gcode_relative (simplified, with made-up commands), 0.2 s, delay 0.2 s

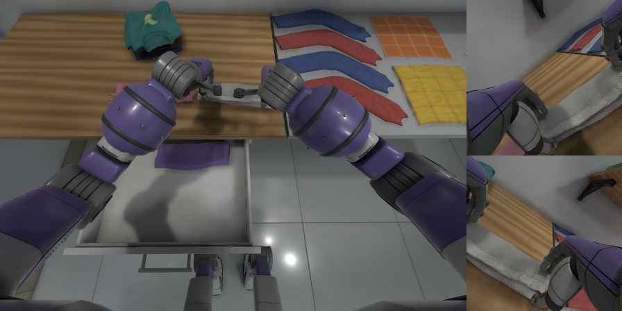R 559 -95 809, 17 -3 -98, 97 -14 18, 44, tips 15 17 124, 21 76 126, 4 77 125, -13 76 122. L 586 81 808, 17 -2 -98, -97 14 -17, 44, tips 15 -17 124, 21 -76 125, 4 -77 125, -13 -77 122. Base. Head 0 66. Camera 154 0 1263, 41 0 -91, 0 -100 0

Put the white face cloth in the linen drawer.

T1 G91 G1 X0.4 Y0.0 Z-7.2 A0.0 B0.0 C0.0 S43.8
T2 G91 G1 X0.0 Y0.2 Z-7.3 A0.0 B0.0 C0.0 S44.0
